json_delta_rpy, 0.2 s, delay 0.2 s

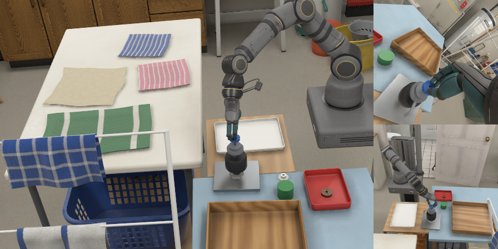R 461 310 184, 1 0 -100, 22 97 1, 11, tips 13 28 104, 17 51 105, 4 52 105. Base. Camera 467 1647 1221, 8 -80 -59, -99 -3 -10

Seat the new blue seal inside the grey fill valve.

{"arm": {"position": {"x": 0.4, "y": -0.1, "z": -7.9}, "rotation": {"roll": -0.1, "pitch": 0.4, "yaw": 0.4}, "grip": 0.19, "thumb": {"thumb_x": 0.2, "thumb_y": -1.1, "thumb_z": 0.5}, "index": {"index_x": 1.0, "index_y": 0.4, "index_z": 0.6}}}
